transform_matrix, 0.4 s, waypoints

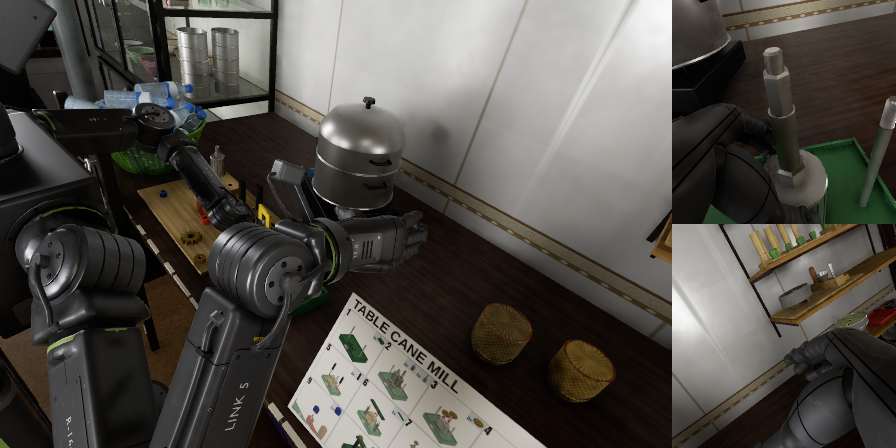R 341 -442 495, 81 48 -33, 53 -84 10, 81, tips 13 -10 103, 18 89 104, 3 90 105, -11 90 102, -24 88 86. L 493 -141 96, -1 -55 -84, -100 3 -1, 45, tips 14 -6 105, 20 -63 106, 5 -64 105, -9 -36 47, -18 -35 43. Base. Camera -3 -618 752, 66 46 -59, 65 -75 14
right matrix: 0.233 0.532 0.814 0.341 0.259 -0.841 0.475 -0.442 0.937 0.100 -0.333 0.495; gripper: 0.081; thumb: 0.013 -0.010 0.103; index: 0.018 0.089 0.104; middle: 0.003 0.090 0.105; ring: -0.011 0.090 0.102; little: -0.024 0.088 0.086
left matrix: -0.031 -0.999 -0.013 0.493 -0.837 0.033 -0.546 -0.141 0.547 -0.006 -0.837 0.096; gripper: 0.045; thumb: 0.014 -0.006 0.105; index: 0.020 -0.063 0.106; middle: 0.005 -0.064 0.105; ring: -0.009 -0.036 0.047; little: -0.018 -0.035 0.043
base: 0.000 0.000 0.000

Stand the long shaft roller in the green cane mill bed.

right matrix: 0.231 0.532 0.815 0.341 0.260 -0.841 0.475 -0.442 0.937 0.102 -0.333 0.495
left matrix: -0.031 -0.999 -0.014 0.492 -0.836 0.034 -0.547 -0.140 0.547 -0.005 -0.837 0.097; gripper: 0.052; thumb: 0.013 -0.002 0.105; index: 0.020 -0.068 0.106; middle: 0.005 -0.068 0.105; little: -0.018 -0.035 0.042
